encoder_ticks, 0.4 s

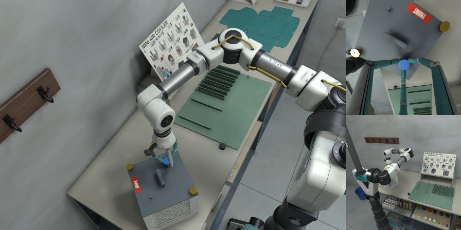R joints 100 15 -104 86 -80 79 -72, 498 64 240, 0 1 -100, 77 -64 0, 28, tips 0 -19 199, 18 10 199, -19 11 199. Torso joints 492. Base. Camera 146 506 1217, 36 -52 -78, -87 -49 -7
3187,2223,867,3024,1143,2952,1232,28,0,-19,199,18,10,199,-19,11,199,492,0,0,2048

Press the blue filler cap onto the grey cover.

3181,2217,862,3020,1138,2950,1235,14,0,-8,196,0,-1,192,-2,2,193,492,0,0,2048
